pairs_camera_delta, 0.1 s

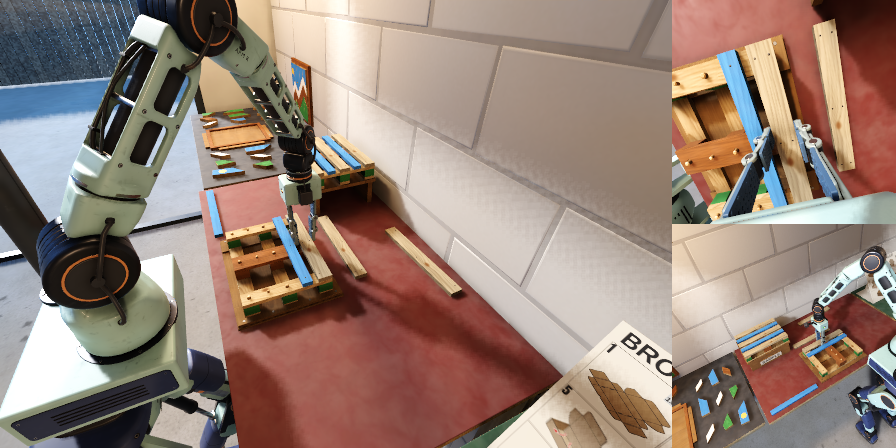R -90 30 906, 0 81 58, 92 -23 32, 35. Base. Camera 630, -1 -81 -59

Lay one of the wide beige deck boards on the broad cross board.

position x=+1 y=+1 z=+2 grip=+10 | base forward=+0 left=+0 turn_left=+0.0
